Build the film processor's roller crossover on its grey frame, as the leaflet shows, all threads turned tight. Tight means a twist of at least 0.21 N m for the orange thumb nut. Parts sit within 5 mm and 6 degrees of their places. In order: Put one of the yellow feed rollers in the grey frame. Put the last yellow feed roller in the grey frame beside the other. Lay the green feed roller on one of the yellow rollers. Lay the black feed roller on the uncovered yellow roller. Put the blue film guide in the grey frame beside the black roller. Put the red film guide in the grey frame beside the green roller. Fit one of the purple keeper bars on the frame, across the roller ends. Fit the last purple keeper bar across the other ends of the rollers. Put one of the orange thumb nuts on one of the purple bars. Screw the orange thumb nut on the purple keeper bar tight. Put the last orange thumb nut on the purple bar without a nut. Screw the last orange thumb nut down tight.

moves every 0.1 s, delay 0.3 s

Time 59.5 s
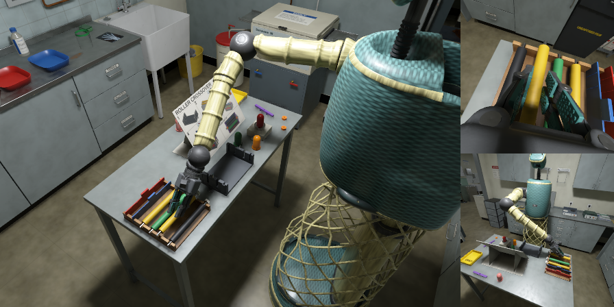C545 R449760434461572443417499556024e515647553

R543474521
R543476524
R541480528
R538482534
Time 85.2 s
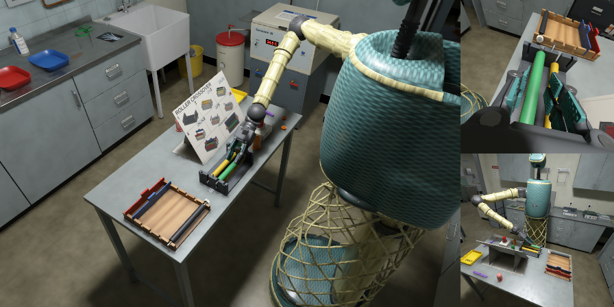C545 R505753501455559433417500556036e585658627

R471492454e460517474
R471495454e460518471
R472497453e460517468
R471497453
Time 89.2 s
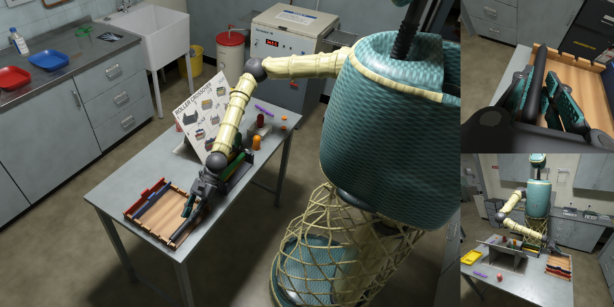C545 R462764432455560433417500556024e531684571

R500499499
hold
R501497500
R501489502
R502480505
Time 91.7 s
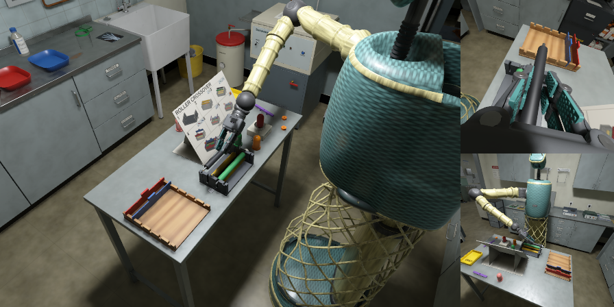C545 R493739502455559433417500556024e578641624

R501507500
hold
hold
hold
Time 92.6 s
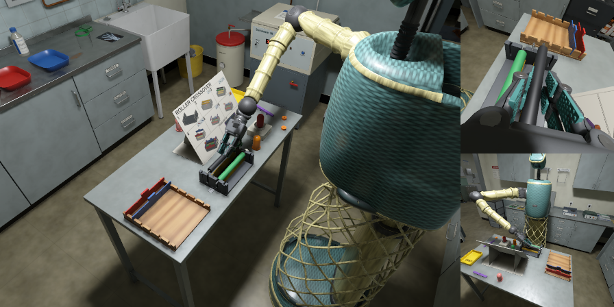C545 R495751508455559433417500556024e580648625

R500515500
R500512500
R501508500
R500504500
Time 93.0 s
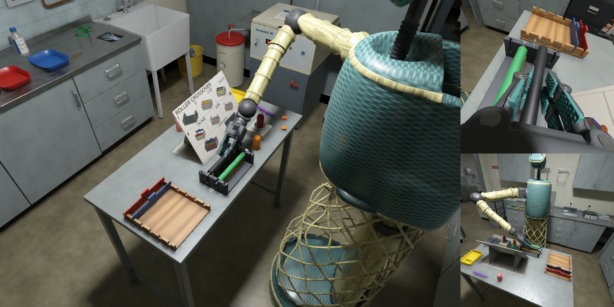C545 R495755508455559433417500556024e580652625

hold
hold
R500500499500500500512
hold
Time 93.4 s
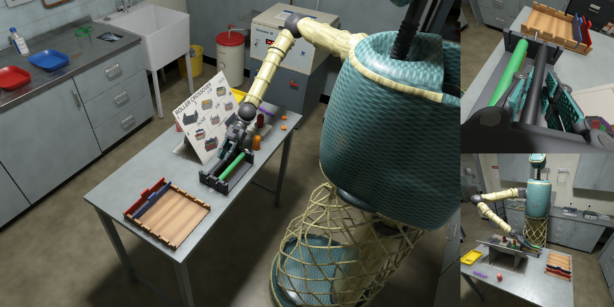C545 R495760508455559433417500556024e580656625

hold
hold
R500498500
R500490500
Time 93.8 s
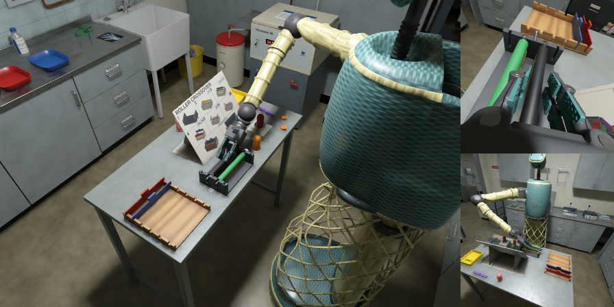C545 R495760508455559433417500556037e580656624

R498481499
R489476492
R478477482500500500497
R466483474
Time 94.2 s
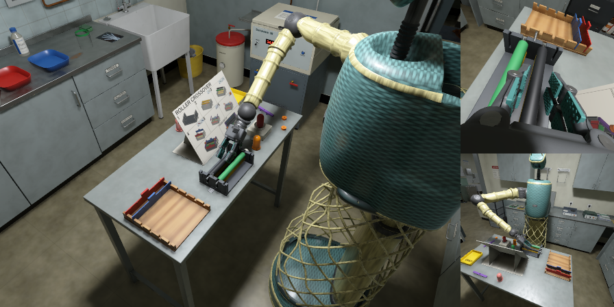C545 R495758508455559433417500556036e580654625

R460490471
R458492469
R459494469500500501497
R459496469
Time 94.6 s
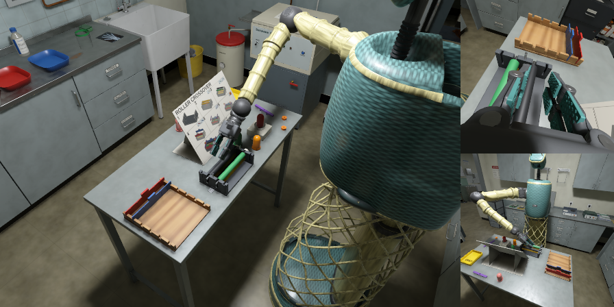C545 R488749504455559433417500556034e571647620

R458498469
R458498469
R458498468499500500496
R458498468
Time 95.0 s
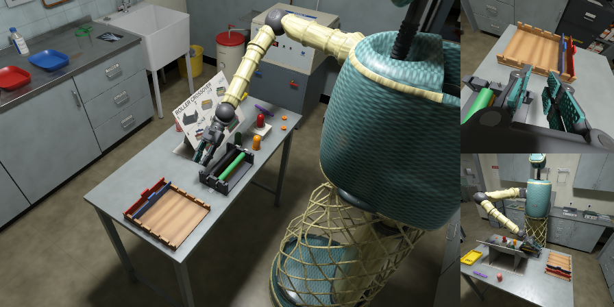C545 R468746489455559433417499555030e552645607

R459498470500501501500
R459499471
R460500472500501501497
R461502471
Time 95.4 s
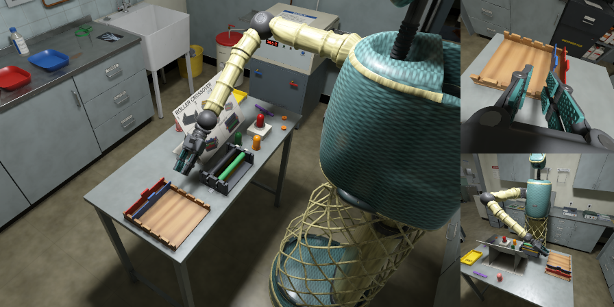C545 R449745475455558432416500555026e536642589

R463504472
R468507476500500500500
R475510483
R485512490
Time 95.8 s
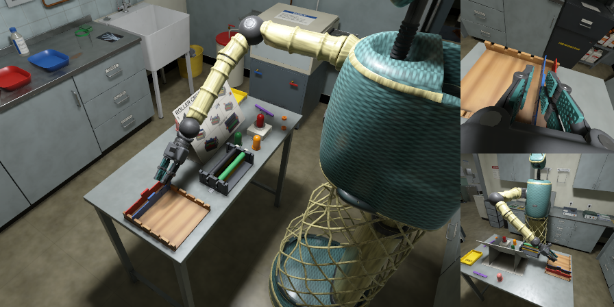C545 R431745462454558432417500556023e523639570

R493511497
R498507500
hold
hold
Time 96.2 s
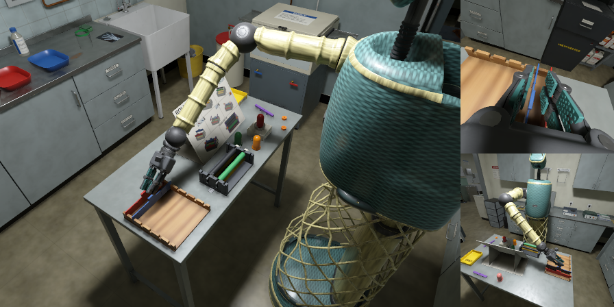C545 R420749454455558432417500555023e515640554

hold
R500500501
R500501501
R500509500
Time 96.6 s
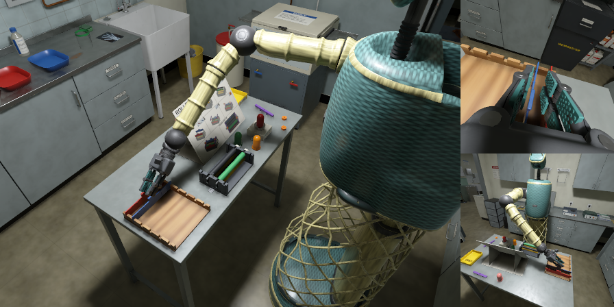C545 R419751453454558432417500556023e515642553

R500518499
R500520500
R500517500
R501509500
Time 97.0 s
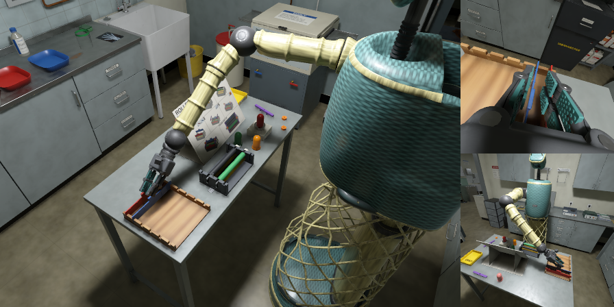C545 R419753454454558432417500556023e515643553

hold
hold
R500500499500500500477
hold
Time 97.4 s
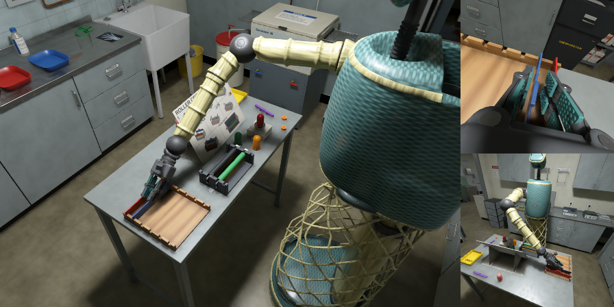C545 R419760454454558432417500556023e515650552

hold
hold
R500499500
R500494500
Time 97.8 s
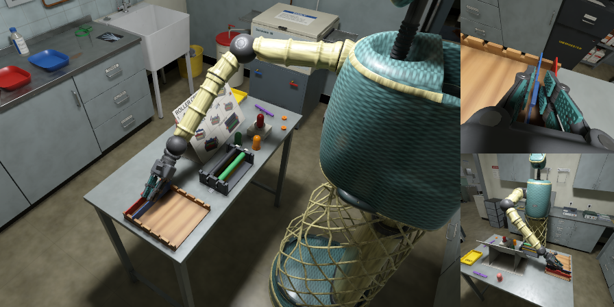C545 R419760454454558432417500556019e515650553

R500488500
R500482500
R501479500
R501486500
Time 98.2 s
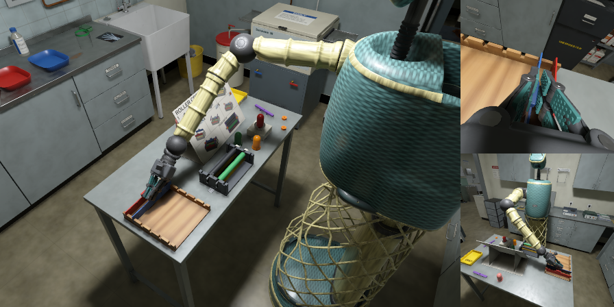C545 R419759454454558432417500556007e515649553

hold
hold
R499500500
R501498501
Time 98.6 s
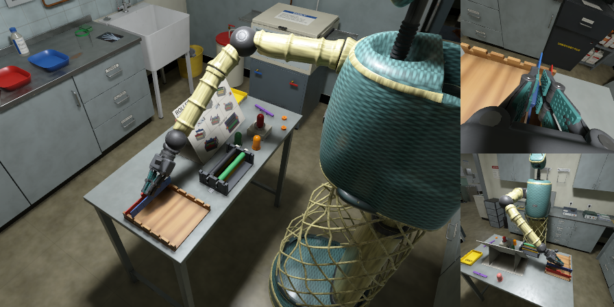C545 R419752454454558432417500556007e515643554

R505492504
R511486509
R522484519
R533486527500500500500
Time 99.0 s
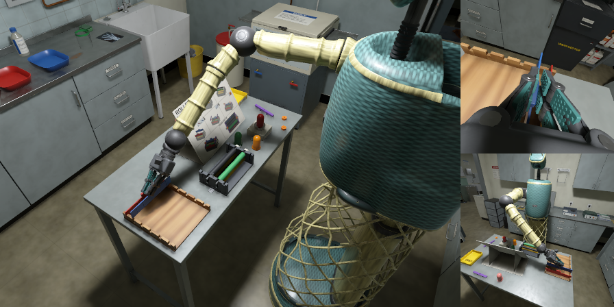C545 R419752454454558432417500556007e515643554

R537487531
R538490532
R538493532
R539494533
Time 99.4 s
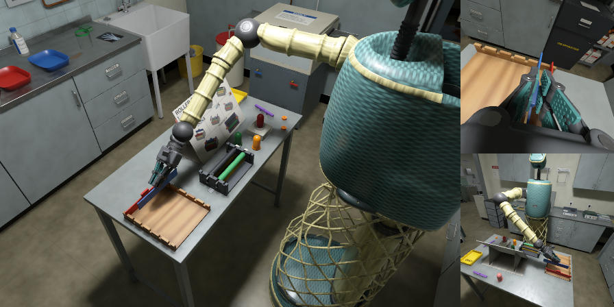C545 R428746461454558433417499556007e522639568

R540495534
R539495533
R538495533
R538496532
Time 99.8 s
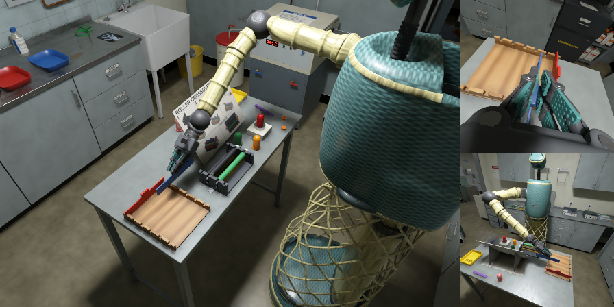C545 R445742476454558433417499556007e535639589

R537497531
R537498531
R535500529
R533502527
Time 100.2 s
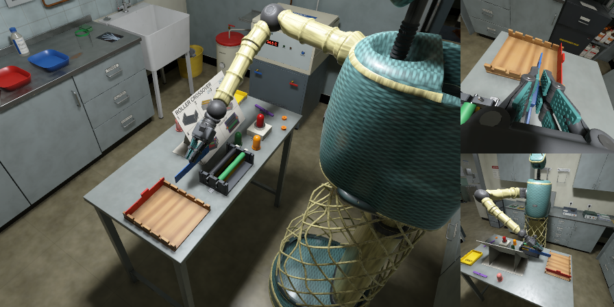C545 R462740490454558433417499556007e551638605

R529505524
R524508520
R515510512
R507510505
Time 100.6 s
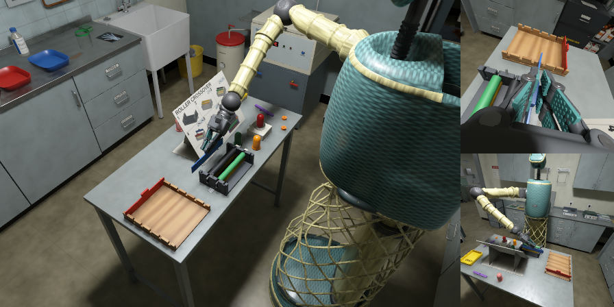C545 R476739502454558433417499556007e566636617

R502507501
hold
hold
R500500500
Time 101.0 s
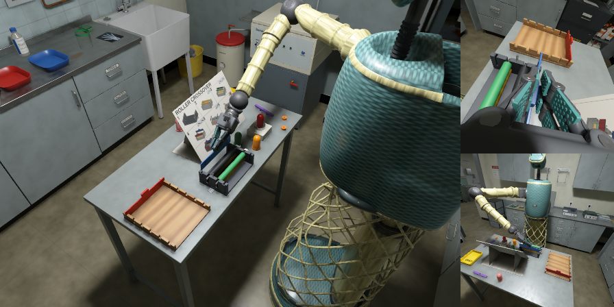C545 R485742509454557432417500556007e573638621

hold
hold
hold
R500500499
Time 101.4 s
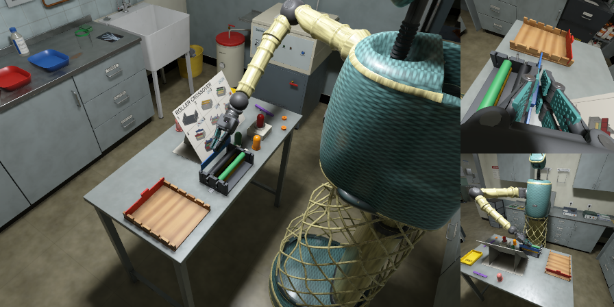C545 R485744509454558432417500556007e573638621

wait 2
R500501500
R500502500
R500505499
R500509499
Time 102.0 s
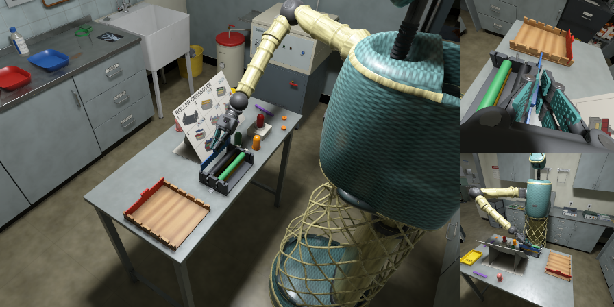C545 R485744509454558432417500556007e573639621

R500514500
R499516500
R499516500
R500515500
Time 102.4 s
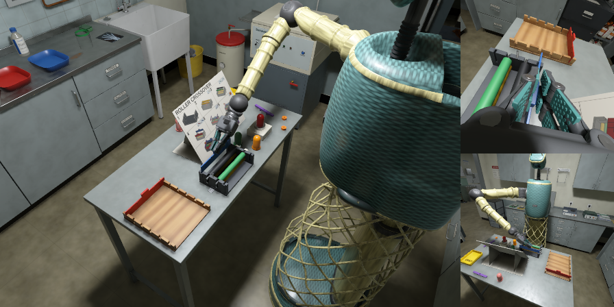C545 R485747509454558432417500556007e573641621

R500512500
R500508500
R500504500
hold
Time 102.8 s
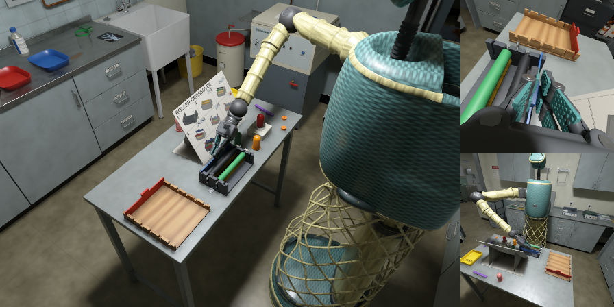C545 R485754509454558432417500556007e572647621

hold
R500500499500500500511
hold
hold
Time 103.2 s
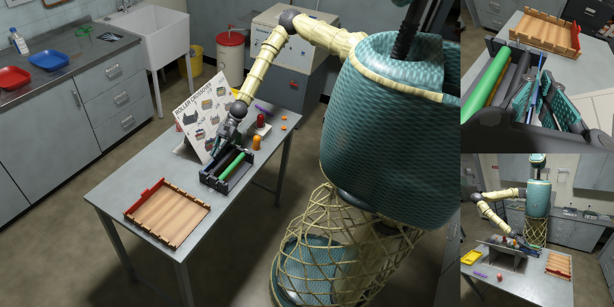C545 R485756509454558432417500556007e572650621

hold
R500494500
R500485500
R496476498
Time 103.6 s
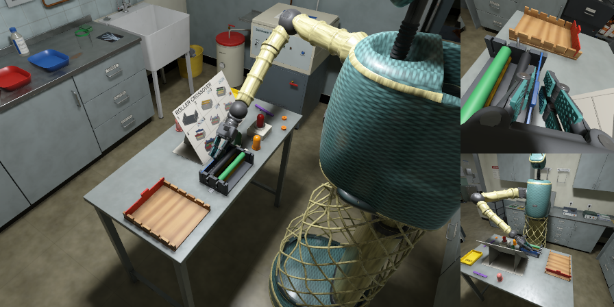C545 R485756509454558432417500556018e572650621

R490470493
R480471485
R467479476
R459489472
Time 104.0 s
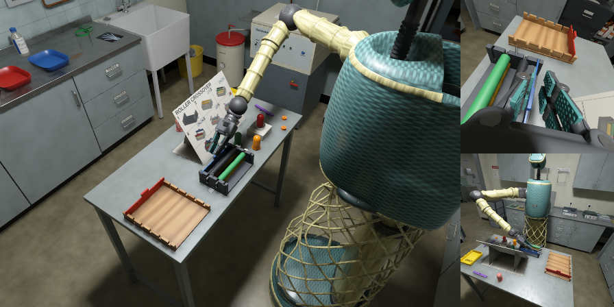C545 R484748509454557432417500556018e572645621

R457495470501500500500
R457498470
R458501471
R458503471500501500503
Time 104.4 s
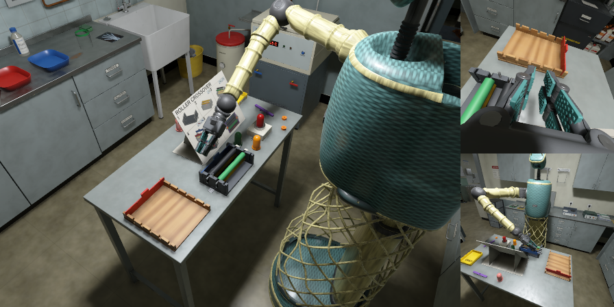C545 R469740498455558432417500556018e559636612

R458504470
R457504470
R458504471501500500500
R459505471
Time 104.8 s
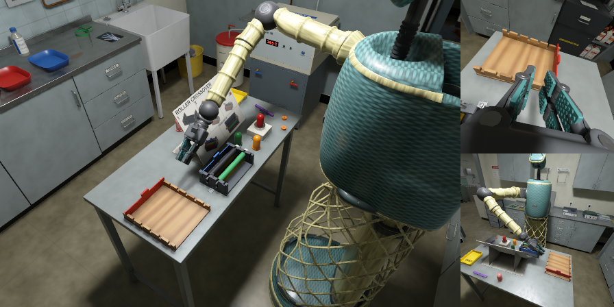C545 R450741486455558432417500556021e542634596

R459505472
R460507473
R461508474
R466510477
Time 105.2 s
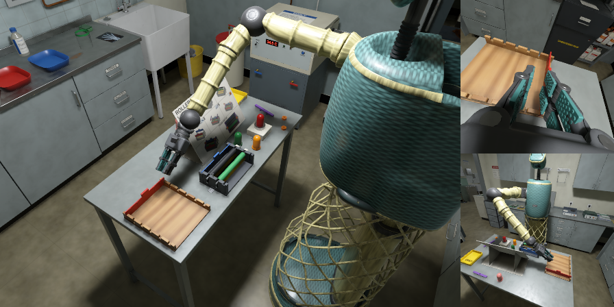C545 R431743473455559433417500555021e526631575

R471513481501501500500
R480514487
R490514494
R497511500
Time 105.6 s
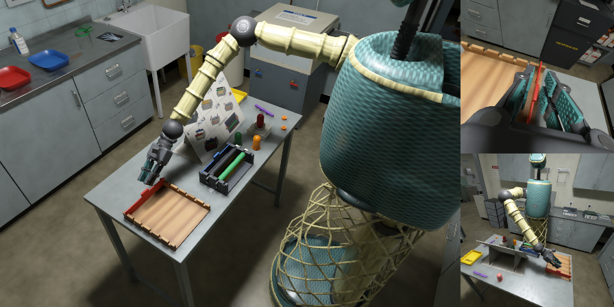C545 R415746462455559433417500555021e516633554

R500504500
hold
R501500500
hold
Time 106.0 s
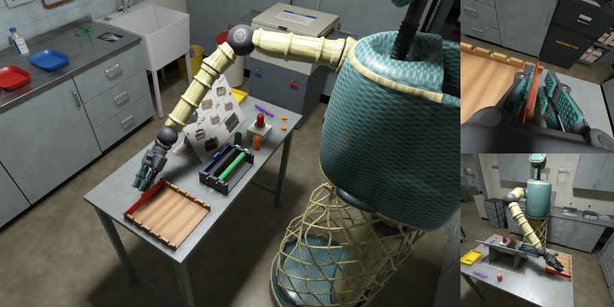C545 R410751459455559433417499556021e513638545

hold
hold
R501500501
hold
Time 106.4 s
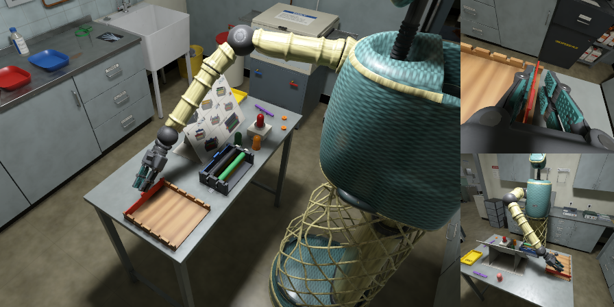C545 R411751459455559433417499556021e513638546

hold
hold
R500510500
R500519500
R500521499
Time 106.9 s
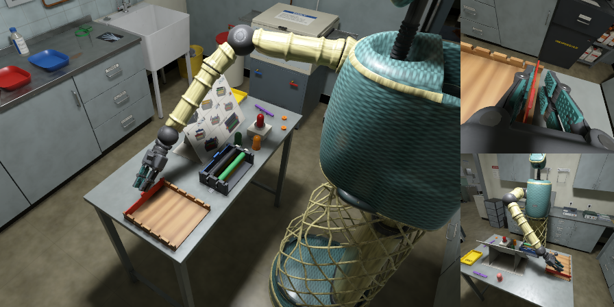C545 R411751460455559433417499556021e513638546

R499515500
R500508500
hold
hold
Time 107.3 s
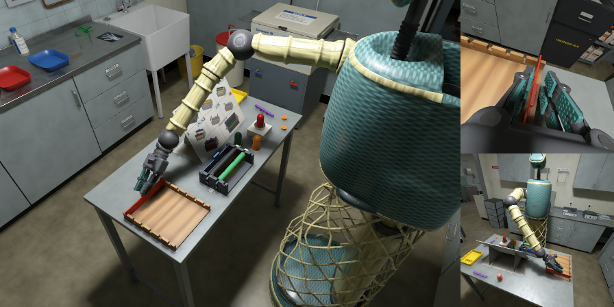C545 R411758460455559433417499556021e513644545

R500500500500500500479
hold
hold
hold
